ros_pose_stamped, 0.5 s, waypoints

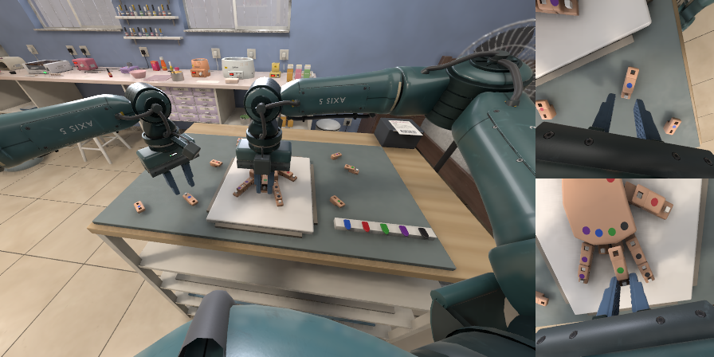R 435 -89 65, 0 1 -100, -32 -95 -1, 16. L 505 111 54, 0 -1 -100, -54 84 -1, 30. Base. Head -14 41. Camera 111 -20 382, 74 -18 -65, -23 -97 0
right_pose: {position: {x: 0.4350, y: -0.0894, z: 0.0655}, orientation: {x: -0.987, y: 0.161, z: -0.001, w: 0.004}}
right_gripper: {position: 0.0161}
left_pose: {position: {x: 0.5045, y: 0.1106, z: 0.0538}, orientation: {x: -0.281, y: 0.960, z: -0.003, w: 0.000}}
left_gripper: {position: 0.0304}
base: {forward: 0.0000, left: 0.0000, turn_left: 0.000}
head: {pan: -0.236, tilt: 0.714}

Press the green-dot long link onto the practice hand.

right_pose: {position: {x: 0.4327, y: -0.0886, z: 0.0456}, orientation: {x: -0.986, y: 0.167, z: -0.001, w: 0.004}}
right_gripper: {position: 0.0003}
left_pose: {position: {x: 0.5052, y: 0.1111, z: 0.0541}, orientation: {x: -0.281, y: 0.960, z: -0.003, w: 0.000}}
base: {forward: -0.0001, left: 0.0000, turn_left: 0.000}
head: {pan: -0.235, tilt: 0.713}
